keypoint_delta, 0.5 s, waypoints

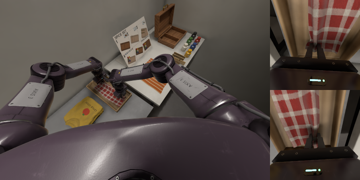R -111 718 320, 0 100 0, 59 0 81, 14. L -314 721 465, -17 98 12, -60 0 -80, 13. Base. Head -6 62. Camera 1494, 0 88 47, 100 0 0

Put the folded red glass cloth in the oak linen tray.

R503500504491499488507500508 L502502502490499488512499515 B500500500
